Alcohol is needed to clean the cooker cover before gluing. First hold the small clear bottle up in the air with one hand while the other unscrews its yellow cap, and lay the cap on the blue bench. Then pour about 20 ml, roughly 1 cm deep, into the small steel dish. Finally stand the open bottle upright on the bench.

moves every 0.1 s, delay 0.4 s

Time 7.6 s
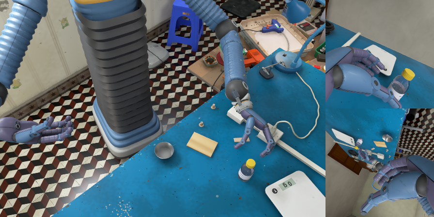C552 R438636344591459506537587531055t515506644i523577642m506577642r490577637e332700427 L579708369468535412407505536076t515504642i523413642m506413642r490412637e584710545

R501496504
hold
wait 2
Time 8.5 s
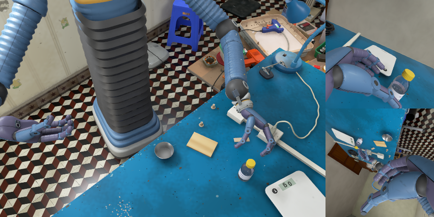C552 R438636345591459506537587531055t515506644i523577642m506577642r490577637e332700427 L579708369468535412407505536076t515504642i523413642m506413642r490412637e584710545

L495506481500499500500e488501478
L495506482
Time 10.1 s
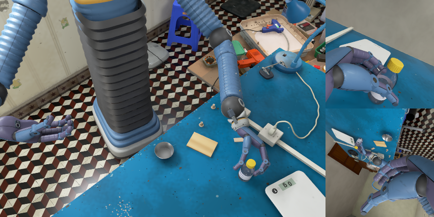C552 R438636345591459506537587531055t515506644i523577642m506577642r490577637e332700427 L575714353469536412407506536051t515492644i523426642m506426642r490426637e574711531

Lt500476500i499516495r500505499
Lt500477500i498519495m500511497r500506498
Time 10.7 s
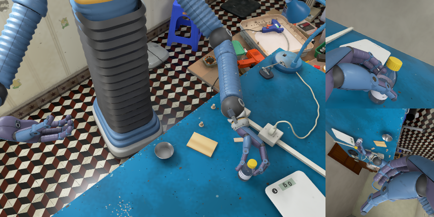C552 R439636345591459506537587531055t515506644i523577642m506577642r490577637e332700427 L575714353469536412407506536042t515484646i523426642m506427642r490430638e574712531

R505499505506502502500 L500490501
R508500506508503503500 L501485501
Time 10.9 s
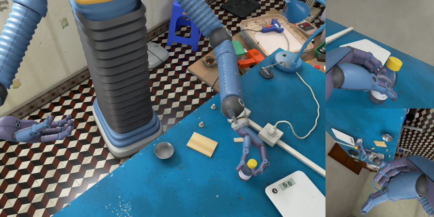C552 R439636345591459506537587531055t515506644i523577642m506577642r490577637e332700427 L575714353469536412407506536041t515483646i523427643m506427642r489431637e574712531

R511501508511503504500 L500481502e506490496
R513502509514504505500 L499478502t501477499i499519495m500510497r500502500
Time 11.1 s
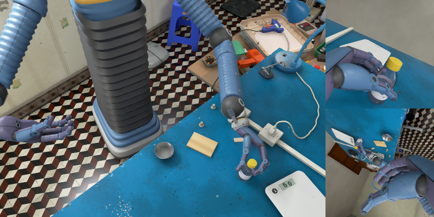C552 R439636345591459505537587533055t515506644i523577642m506577642r490577637e332700427 L575714353469536412407506536041t515483646i523427643m506428642r489431637e575711531

R514502509516505505500 L495475503499498498500
R515502510517505505500 L489475504499497496500
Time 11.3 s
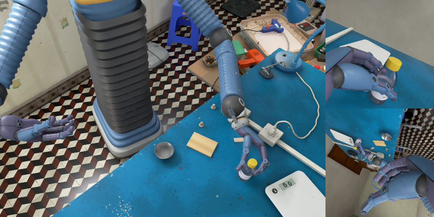C552 R441636346592461500536585538055t515506644i523577642m506577642r490577637e331700427 L575711353469536412407506536040t514483646i523427643m506428642r489433637e575710530

R515502510517505505500e502498498 L481480506498495495500
R515502510517505506500e502497497 L477485507497492494500
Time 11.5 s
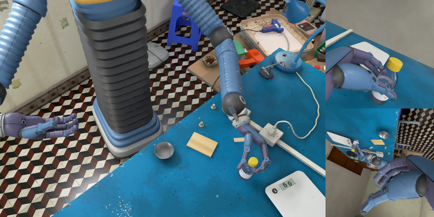C552 R443637346593464495535583543055t515506644i523577642m506577642r490577637e330700427 L575708353469535412407506536041t514484646i523427643m506429642r489433636e577708530

R515502509517505506500 L474491508497491492500t503476500e478518493
R516502509517505506500 L474494508497491492500
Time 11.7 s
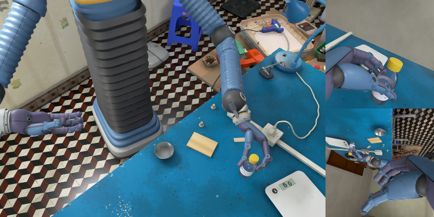C552 R446638348594468487534579552055t515506644i523577642m506577642r490577637e329699427 L573703354471536411406508534041t513484645i524428643m506429642r489433637e576709529

R516502509517505505500 L473495508497492492500
R516502510517505505500 L473497508497492492500
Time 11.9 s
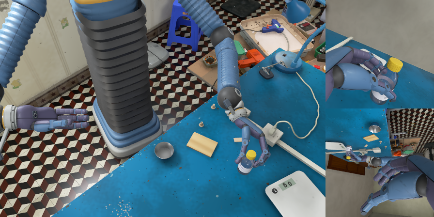C552 R449640349595474480533572561055t515506644i523577642m506577642r490577637e328698427 L569699355476535410405512530041t513484645i524428643m506429642r489433637e573712529

R516501510517505506500 L473496507497491492500e477514491
R516501509517505506500 L473495507497491492500
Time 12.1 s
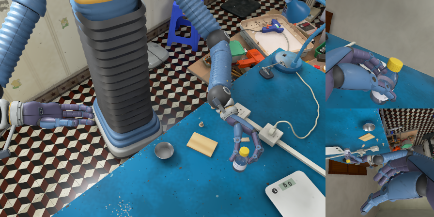C552 R453641351595484472532564570055t515506644i523577642m506577642r490577637e328697426 L563698356487535407404520521041t514484645i524428643m506429642r489433637e568716528

R516502509517504506500 L474495507497491492500
R516501508517505505500 L473496507497492492500
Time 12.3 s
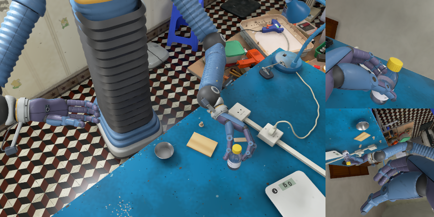C552 R456642352594489468533557575055t515506644i523577642m506577642r490577637e328695425 L559697357492534406405525517041t514484645i524428643m506429642r489433637e563720527

R516501508517505505500 L473496507497492492500t503477499e479508490
R517501509516505506500 L474496508497491492500e480506489
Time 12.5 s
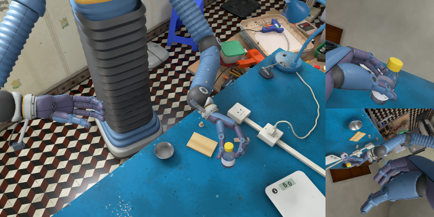C552 R460644353593500462534546582055t515506644i523577642m506577642r490577637e329694424 L552696359503532405406533508041t514484645i524428643m506429642r489433637e559722525

R517501508516505506500 L474496507497491493500e479506488
R516501508517505505500 L474496507498492493500e478505488
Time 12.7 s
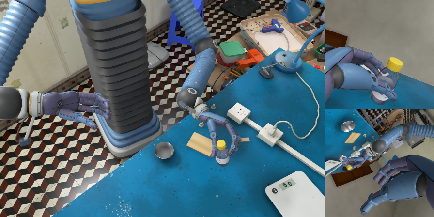C552 R462645354591507460534539585055t515506644i523577642m506577642r490577637e330692422 L548696360509530405407537503041t514484645i524428643m506429642r489433637e554725524

R516502507517505505500 L473496507498492492500e478504488
R516501507517505505500 L474496507497491492500e479503487
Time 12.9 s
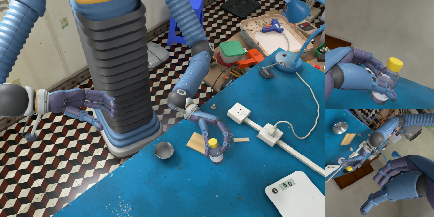C552 R466646356589515458537529588055t515506644i523577642m506577642r490577637e331690421 L542695361517527405410542496041t514484645i524428643m506429642r489433637e550726522

R516502508517505506500 L475497507497492493500
R517502507517505506500 L478497506497493493500
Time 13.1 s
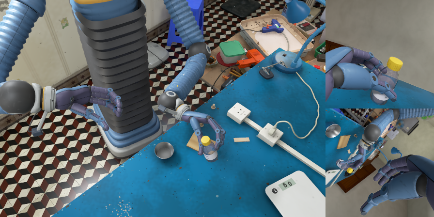C552 R469647357587525457539520590055t515506644i523577642m506577642r490577637e333689419 L537695363524524406412547490041t515484645i524427643m506429642r489433637e546728520

R517501507517505505500 L481496505498494494500
R517501507517505505500 L484497505498494495500
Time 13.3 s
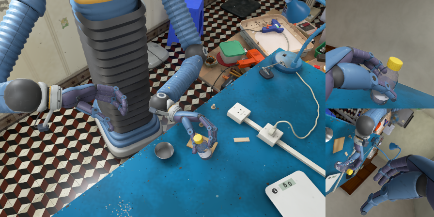C552 R472648358584534457542510590055t515506644i523577642m506577642r490577637e336687417 L532694364531521407416552483041t515484645i524427643m506429642r489433637e541728517

R516502507517505505500 L487497504499496496500
R516501506516505505500e518498494 L491498503499497497500
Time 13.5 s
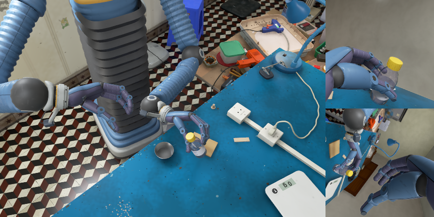C552 R476650359581543459545500589055t515506644i523577642m506577642r490577637e338685415 L527693365538517409420556478041t515484645i524427643m506429642r489433637e538729516

R517502507516505506500 L494497503499498498500
R517502506517505506500 L496498502499499499500
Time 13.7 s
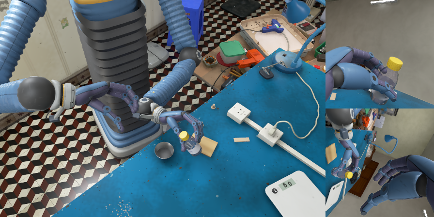C552 R479651361577551462549490587055t515506644i523577642m506577642r490577637e341684414 L523693366543514411424559473041t515484645i524427643m506429642r489433637e535730514

R516503506517505505500
R516503506517505505500
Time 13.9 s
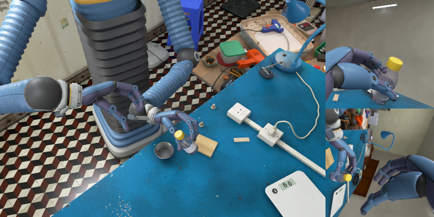C552 R482652362574559466553481583055t515506644i523577642m506577642r490577637e345683412 L520693367546512412427561471041t515484645i524427643m506429642r489433637e533730513

R517502506517505505500 L500498502
R517502506517505505500
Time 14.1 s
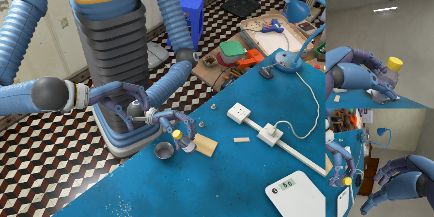C552 R486653363570566471557474578055t515506644i523577642m506577642r490577637e348682411 L519692367547511413428562469041t515484645i524427643m506429642r489433637e532729513

R517504505516505505500
R518507505514504505500
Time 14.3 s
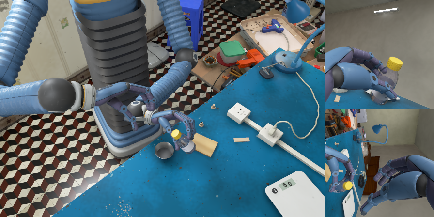C552 R490655365565573480562464570055t515506644i523577642m506577642r490577637e351681410 L519692367547511413428562469041t515484645i524427643m506429642r489433637e532729513

R518513504511503504500
R518517503507502502500
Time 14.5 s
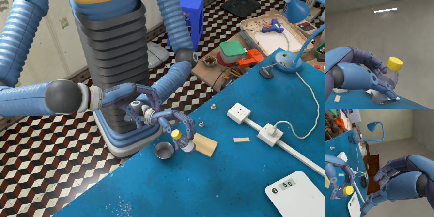C552 R492656366562577485565460564055t515506644i523577642m506577642r490577637e355680409 L519692367547511413428562469041t515484645i524427643m506429642r489433637e532730513

R513514502
R508508502
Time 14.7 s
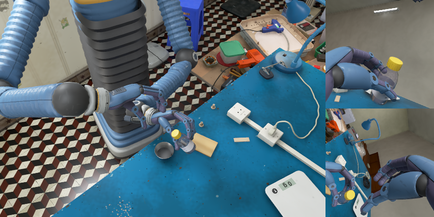C552 R497658367558581494570454555055t515506644i523577642m506577642r490577637e358680408 L519692367547511413428562469041t515484645i524427643m506429642r489433637e532730513

R504503502 Lm500509498r500501500
hold
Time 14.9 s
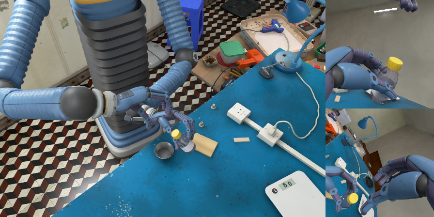C552 R500662368557582498571453552055t515506644i523577642m506577642r490577637e361681408 L519692367547511413428562469041t515484645i524427643m506429642r489433637e532730513

hold
hold
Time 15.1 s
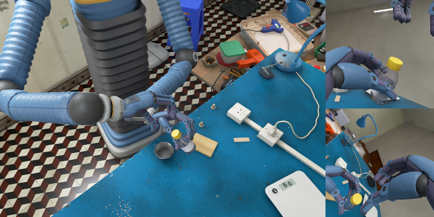C552 R502665368556583499571452551055t515506644i523577642m506577642r490577637e362682408 L519693367547511413428562469041t515484645i524427643m506429642r489433637e532730513

R502500502t500504500i500497500m500497500r500496500
R504504502499501500500t500505500i500495500m500495500r500495500
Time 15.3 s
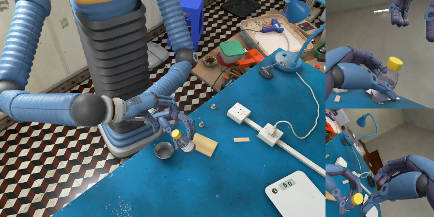C552 R503665368557582499571452551055t515506644i523577642m506577642r490577637e362682408 L519692367547511413428562469041t515484645i524427643m506429643r489433637e532730513

R509510502498502501500t500505500r500495500
R512514502t499502500i500499500m500499500
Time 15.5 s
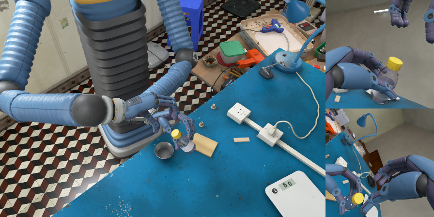C552 R503665368557582498571452551055t515506644i523577642m506577642r490577637e362682408 L519692367547511413428562469041t515484645i524427643m506429643r489433637e532730513

R513516502498501501500t500509501i500495499m500498499
R513517501t499499500i500498500m500498500
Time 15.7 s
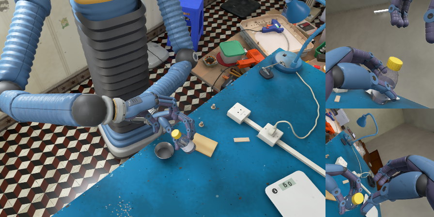C552 R503666368557582498571452551052t515509644i523575642m506575642r490575637e362683409 L519692367547511413428562469041t515484645i524427643m506429643r489433637e532730513

R512515501499501500500t500498500e511510503
R510512501499501500500t500500499i500500501m500500501r500498500e510510503
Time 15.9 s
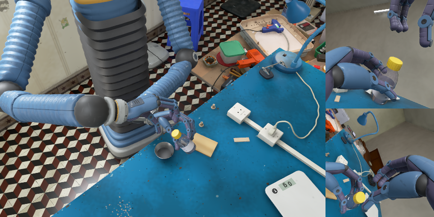C552 R505669368556583496572453551044t515513644i523572642m506572642r490572637e364684409 L519692367547511413428562469041t515484645i524427643m506429643r489433637e532730513

R507509501t500504500i500496500m500497500r500495500
R505505501i500495500m500495500r500495500
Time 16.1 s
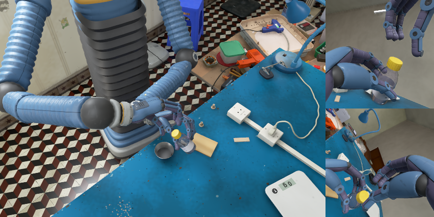C552 R508673368555583495573455551040t515516645i523570642m506572641r490571637e365685409 L519693367547511413428562469041t515484645i524427643m506429643r489433637e532730513

R503501501t500505500i500495500r500495500
Rt500501500i500495500m500495500r500495500 Li497520494m499509497
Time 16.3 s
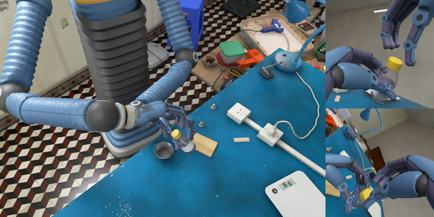C552 R511677368555583494573455551042t515513644i523570642m506570642r490571637e367687410 L519693367547511413428562469041t515484645i524427643m506429643r489433637e532730513

Rt500499500i500495500m500495500r500495500
R501499502t500499500i500495500m500495500r500495500
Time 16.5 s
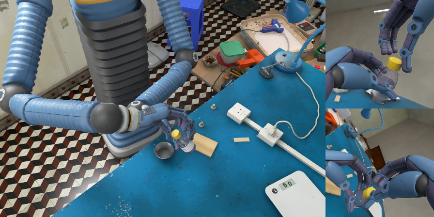C552 R512679367555583494574455551036t515517644i523568642m506569642r490568637e368688410 L519693367547511413428562469041t515484645i524427643m506429643r489433637e532730513

Rt500499500i500495500m500495500r500495500
Ri500495500m500495500r500495500
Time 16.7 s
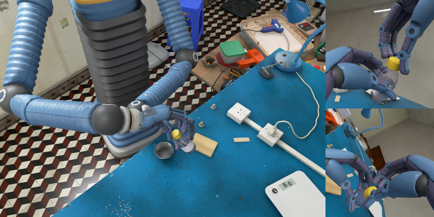C552 R512679367555583494574455551032t515518644i523565642m506566642r490565637e368688410 L519692367547511413428562469041t515484645i524427643m506429643r489433637e532730513

Rt500502500i500499500m501500500r500495500
Rt501516501i499494498m500498499
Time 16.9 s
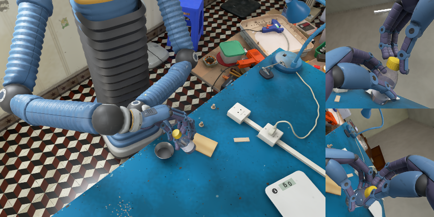C552 R512679367555583494574455551029t515517644i523561642m506562642r490561637e368688410 L519692367547511413428562469041t515484645i522427643m505429643r489433637e532730513

R500498502499499500500t501530499i498488494m500495497
R500498502496495500500t502538497i497482491m499490495 L501497502501501500500
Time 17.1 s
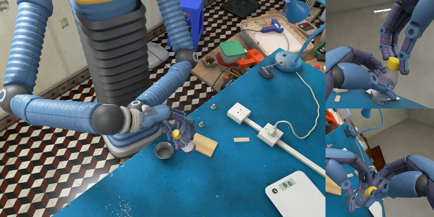C552 R512679367555583494574455551028t515517644i523559643m506560642r490559637e368688410 L519693367547511413428562469041t515484645i522427643m505429643r489433637e532730513

R501498501492489501500i497482492 L501497502503504499500
R501499501487481502500t502535496i497479491m500486494r500498500 L501497503505507499500e515497506
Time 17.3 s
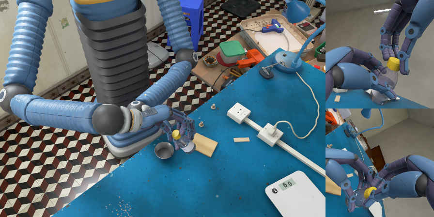C552 R512679367555583494574455551027t515518645i523559643m506560642r490555637e368688410 L519693367547511413428562469041t515484645i522427643m505429643r489433637e532730513

R502499502482473502500 L502497503506510499500
R502498502477465503500 L503496503508513499500
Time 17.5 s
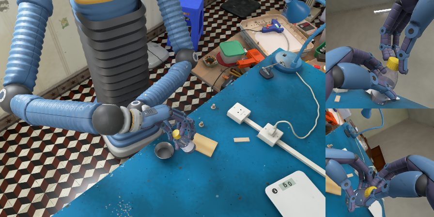C552 R512679367555583494573456552023t515522645i523559642m506561642r490555637e368688410 L519693367547511413428562469041t515484645i522427643m505429643r489434637e533730513

R502498502473459504500i496480492 L503496503510515499500
R501498502471456504500 L503495504510516499500
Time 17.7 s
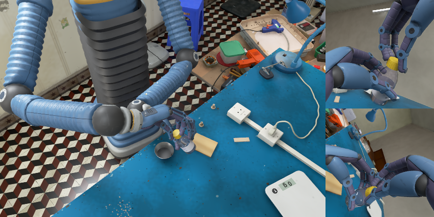C552 R512679367555583493567460562022t515523645i523559642m505561642r490555637e371686409 L519693367544513411427563473041t515484645i522427643m505429643r489434637e536729514

R501498502470455504500 L503495503510516499500t501478500i499520494m500508497r500503499e532488513
R501498502470455504500 L503495503510516498500e534484510
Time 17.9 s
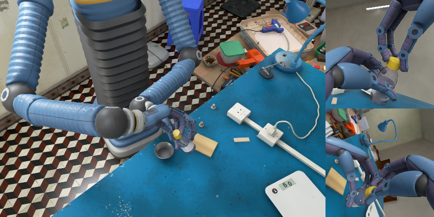C552 R512680367556583493552471581022t514523644i524558642m506561642r490553637e377681407 L519693367537518409426565482041t515484645i522427643m505429643r489434637e541729517

R502497503470456505500e516450489 L503495502510516498500e534482509
R501499502470456505500t505535497e505436487 L503496502510516499500e533480508
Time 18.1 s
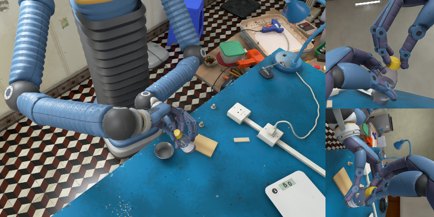C552 R512679367556583493524491597022t513523644i523558642m506561642r490553637e384674404 L520693367527525407425566496041t515484645i522427643m505429643r489434637e547728521

R500497501470456504500e502439490 L503493502510516499500
R500498501470456504500e502448494 L504494502511516499500
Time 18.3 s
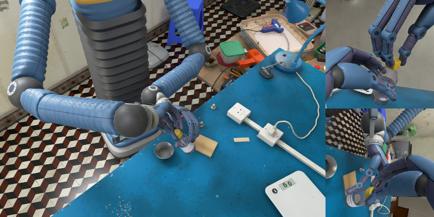C552 R512679367557582494483519597022t513523644i523558642m506561642r490553637e389667403 L520692368513533407427566513041t514484645i522427643m505429643r489435637e554724523

R500500502470456504500 L504495501511516499500
R500499501470456504500 L504495500511516499500
